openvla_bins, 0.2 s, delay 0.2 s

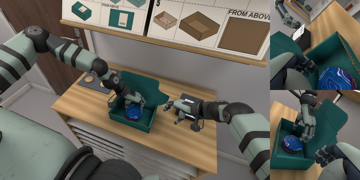R 157 112 581, -31 64 70, -51 -74 45, 57, tips 12 5 104, 17 74 105, 3 74 105, -10 75 102. L -5 87 671, -2 65 76, -100 1 -4, 54, tips 13 -7 104, 18 -72 105, 3 -76 105, -11 -76 102. Base. Camera 645, 2 -66 -75

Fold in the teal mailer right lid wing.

130 125 127 111 129 151 203 128 128 128 128 128 128 128 128 128 128 128 128 127 130 129 128 124 123 117 128 128 128 128 130 128 128 128 128 128 128 128 128 128 128
